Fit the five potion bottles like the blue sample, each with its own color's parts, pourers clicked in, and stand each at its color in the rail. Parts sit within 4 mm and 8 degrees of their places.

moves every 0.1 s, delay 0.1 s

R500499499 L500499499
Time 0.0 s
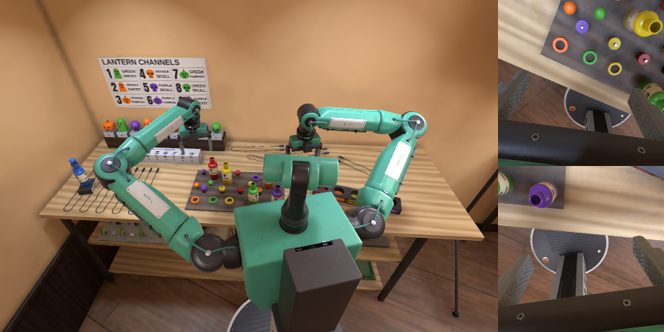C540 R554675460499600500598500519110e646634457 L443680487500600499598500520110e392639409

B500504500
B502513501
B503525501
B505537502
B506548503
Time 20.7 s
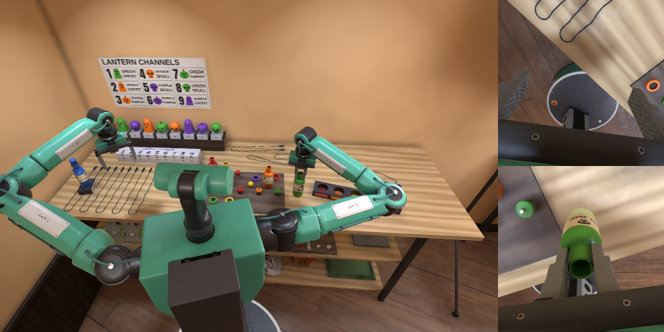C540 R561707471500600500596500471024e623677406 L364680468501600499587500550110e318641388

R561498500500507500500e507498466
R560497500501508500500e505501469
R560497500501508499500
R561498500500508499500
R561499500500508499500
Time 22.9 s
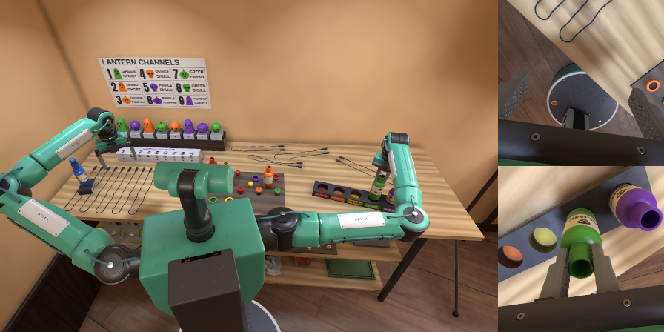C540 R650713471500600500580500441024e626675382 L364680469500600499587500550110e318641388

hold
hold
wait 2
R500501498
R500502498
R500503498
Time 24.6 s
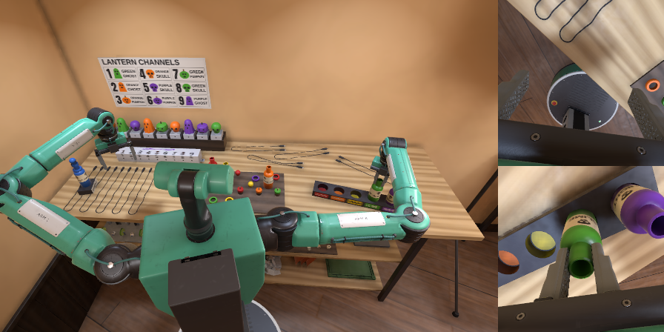C540 R650720470500600500580500441024e626674381 L364680469501600499587500550110e318641388

R499504499
R499503499
R499503498
R499503498
R500502499
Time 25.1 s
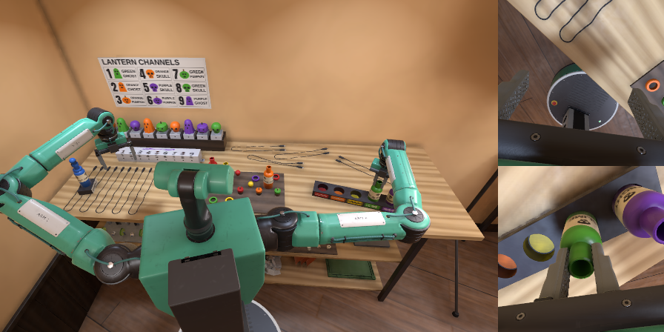C540 R650722470500600500580500441024e626674380 L364680469501600499587500550110e318641388

hold
hold
hold
R500499499
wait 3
R499498499500500500500
hold
hold
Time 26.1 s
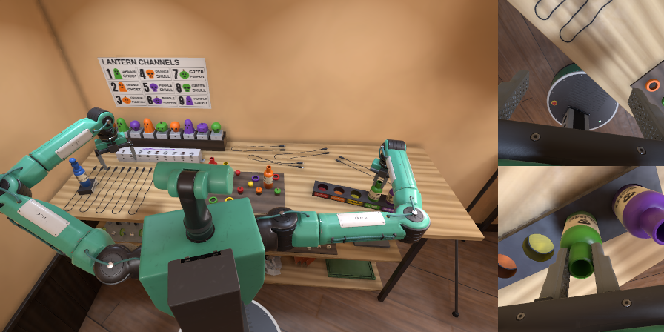C540 R650722470500600500580500441024e626674380 L364680469500600499587500550110e318641388

hold
R499499499500500500514
hold
hold
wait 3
R499485499
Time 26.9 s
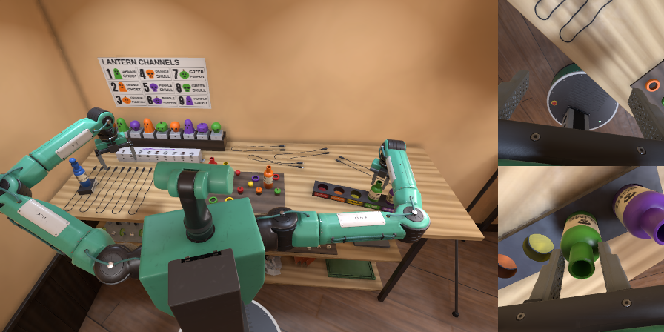C540 R650722470500600500580500441038e626674381 L364680469501600499587500550110e318641388

R499472499
R495465499
R488464501
R472469505
R455477508500498499500
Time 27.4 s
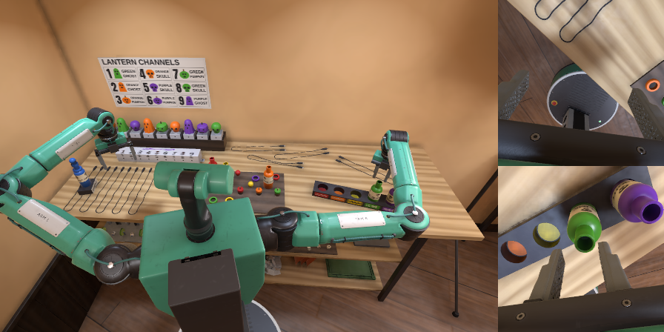C540 R646707471500600500580501440038e626674383 L364680468500600499587500550110e318641388

R444484510500496499500e500505512
R438489511500495500500
R436493512500494501500
R436497512500494501505
R436498512500493501500
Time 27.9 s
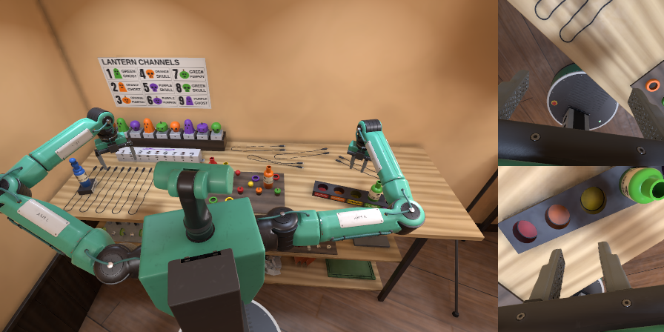C540 R619701477501600500584500446038e626675389 L364680469500600499587500550110e318640388

R436499512500493501500
R436500512500493500500
R436501512500493500500
R435501512500493501500
R436501511500493501500
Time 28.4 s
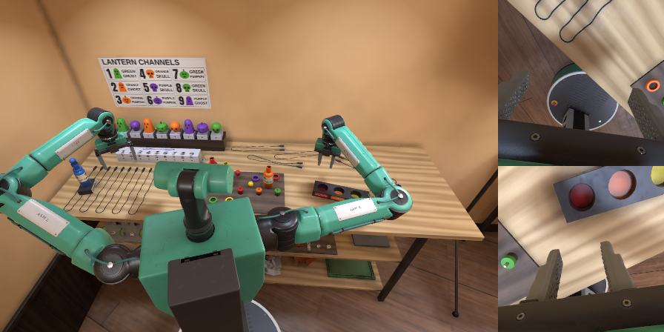C540 R584701485501600500591499458043e623676406 L364680469500600499587500550110e318640388

R437501511500494501500
R437501512500494500500e478502548 Le500501501
R436501512500493500500e474501550
R436500512500493501500e470501550
R437501511500493501500e466502548
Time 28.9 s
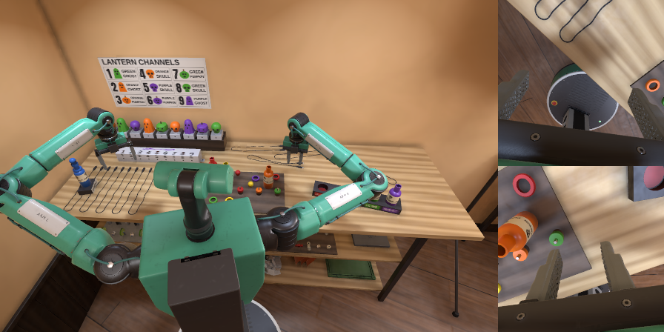C540 R550702492501600500595499469043e612678431 L364680469500600499587500550110e318641388

R438501511501493500500e463496545 Le501500502
R437501512501493500500e461490542
R437501512500494501500e460484538
R437503512500494501500e455485537
R438503512500493500500
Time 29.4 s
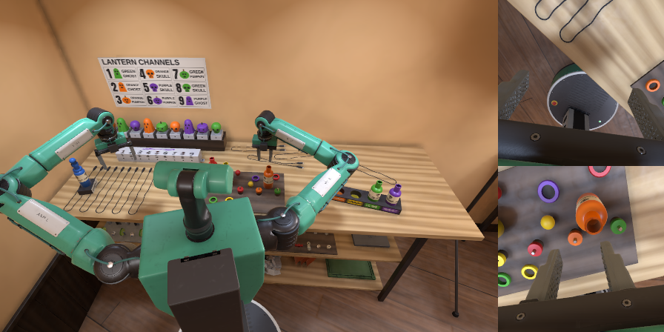C540 R515703500500600500598500481043e592674455 L363680469500600499587500550110e318641388

R438504512501493501500
R438506512501494501500
R441509511500496501500
R446511510500497500500
R460514508
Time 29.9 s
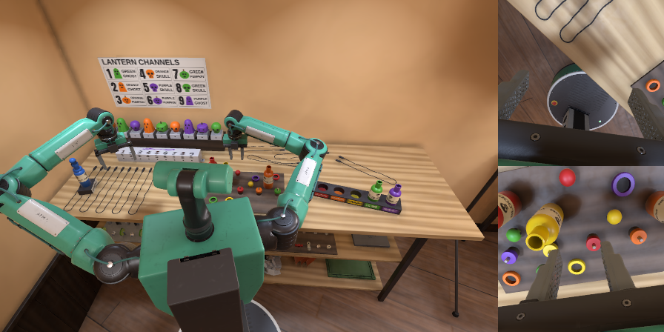C540 R481706507500600500600500492043e565672472 L363680469501600499587500550110e318640388

R476515504501500501500
R491510502
hold
hold
hold
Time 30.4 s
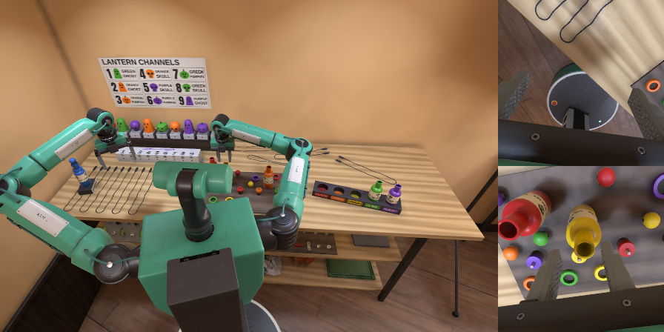C540 R469712510500600500600500493043e554674476 L363680468501600499587500550110e318640388

hold
hold
R502500499
R503500499
hold
hold
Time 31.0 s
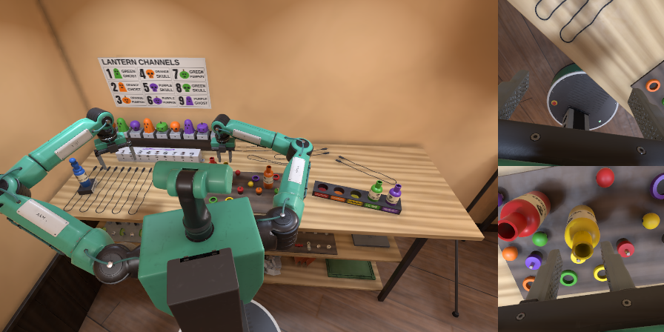C540 R470712510500600500600500493043e555674476 L363680468501600499587500550110e318640388

hold
R501507498
R501516497
R502519497
R501516498
R501512498
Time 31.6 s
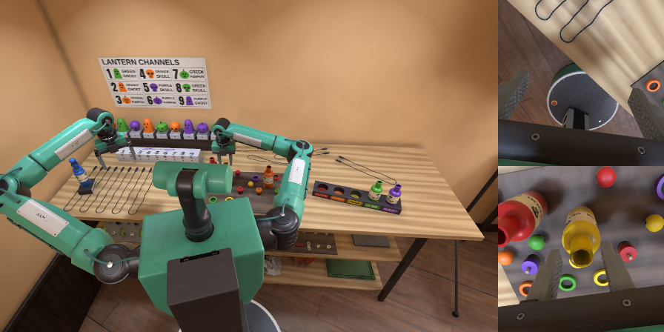C540 R470718509500600500600500493043e556677476 L363680468501600499587500550110e318640388

R501508499
hold
hold
R501499499500500500460
R501499499500500500460
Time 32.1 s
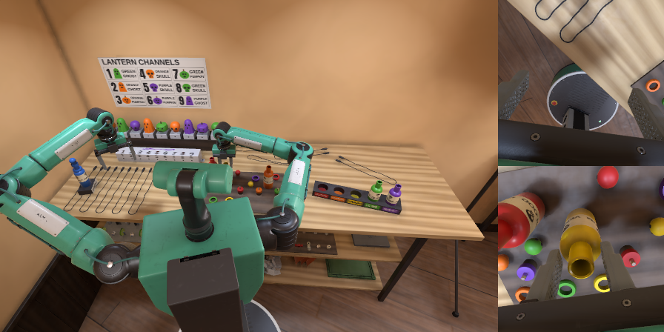C540 R470722509500600500600500493043e556679476 L363680468501600499587500550110e318640388

R501499499500500500465
hold
hold
hold
R503486497
R509473494
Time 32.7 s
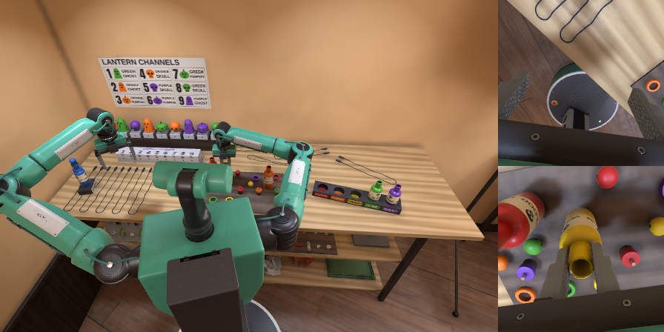C540 R470722509500600500600500493024e556679476 L363680469501600499587500550110e318640388

R524468485e523484492
R539470476500501500500
R550476470500503500500
R555483468499504500500
R558489468499505500500
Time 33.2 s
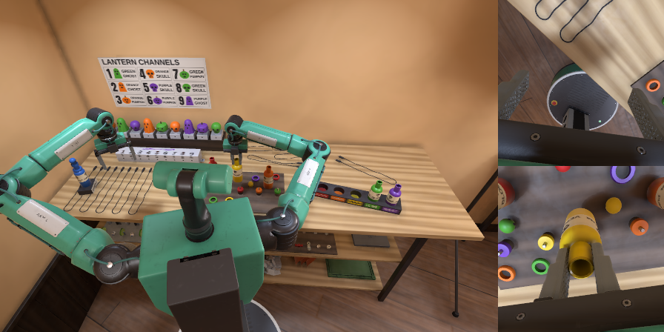C540 R491707496500600501599500490024e577673466 L363680468501600499587500550110e318641388

R559492468499505500500
R559495469499504500500
R560497471500504499500
R562498474499505499500
R562498477499505500500
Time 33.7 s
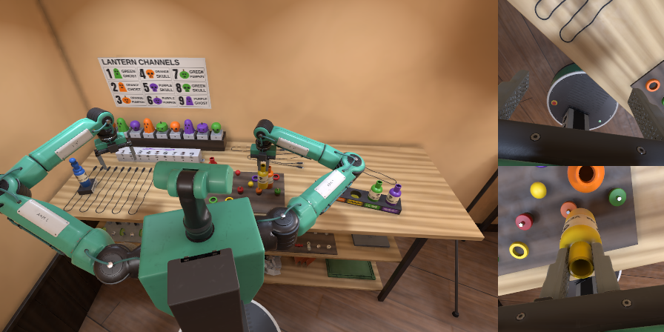C540 R519704482500600501598500483024e599674448 L363680468501600499587500550110e318641388

R563499479499504500500
R564500482500504499500
R564500486500505499500
R564499489500505499500
R565499493500505500500
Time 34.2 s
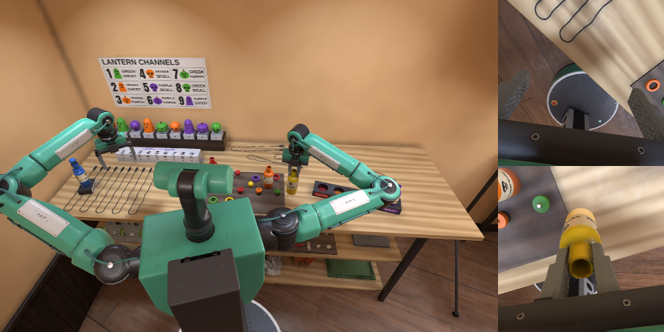C540 R554704473500600500597500474024e619676416 L364680468501600499587500550110e318641388

R565499496500505500500
R565499498500504499500e509503462
R564500501500504499500e506503470
R564501504500505499500e504503477
R564502506500505499500e502501483
